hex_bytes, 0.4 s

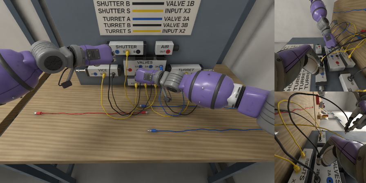R 18 400 512, -12 54 83, -98 -20 -1, 1, tips 15 36 124, 16 59 126, 7 44 64, -10 42 56. L -112 267 455, 11 55 83, -98 20 -1, 1, tips 15 -35 124, 16 -59 126, 6 -45 64, -10 -43 57. Base. Head 0 45. Camera 528, 0 70 71, 100 0 0

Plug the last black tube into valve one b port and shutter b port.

7FB7FF81D7E88057F0FFF800800800800800800800800800800800800800800800800800800FE7800800800800800800800800800800800800800800800800800
